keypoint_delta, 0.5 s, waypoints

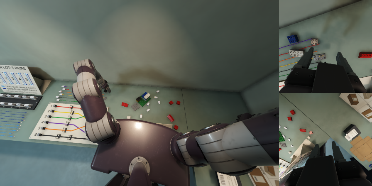R 468 522 90, 1 100 0, 75 -1 -66, 42. L -325 836 520, 6 100 7, 85 -1 -52, 78. Base. Head 12 60. Camera 926, 0 87 50, 100 0 0

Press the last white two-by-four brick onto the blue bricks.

R499500500 L361530515505501515497499500 B500500500
